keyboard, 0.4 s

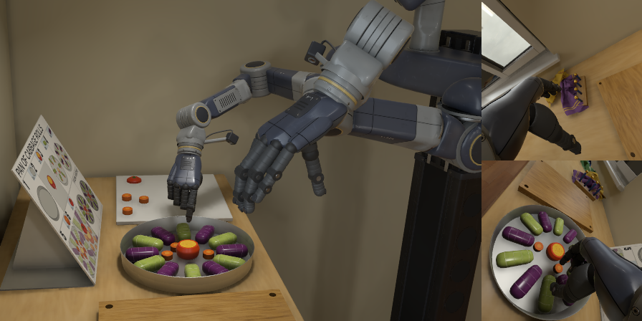R -90 589 1320, -1 100 0, -5 0 -100, 23, tips 15 21 124, 15 74 125, 6 43 74, -10 41 64, -22 40 57. L 69 289 724, 0 100 0, 91 0 42, 96, tips 15 12 123, 21 -106 124, 4 -106 125, -13 -107 122, -28 -104 102. Base. Camera 675, 2 32 95, 100 -5 0

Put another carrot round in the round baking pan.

R> a62 f10 w92 e21 ring 0 -1 1 little 0 0 2
